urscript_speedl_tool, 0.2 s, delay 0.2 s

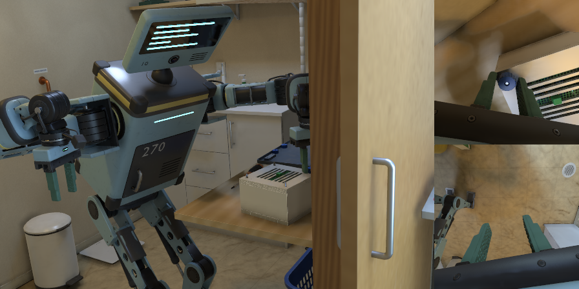R -398 370 1053, 0 100 0, -34 0 -94, 50. L 240 422 1259, 0 100 0, -97 0 -24, 32. Base. Camera 542, -2 26 97, 100 7 0

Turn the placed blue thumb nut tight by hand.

speedl(in_tool([0.000, 0.000, 0.000, 0.00, 0.00, 0.00]), a=5) # right
rq_move(138) # right
speedl(in_tool([0.000, 0.000, 0.000, -0.01, -0.01, -2.02]), a=5) # left
rq_move(181) # left
set_base([0.000, 0.000, 0.00])
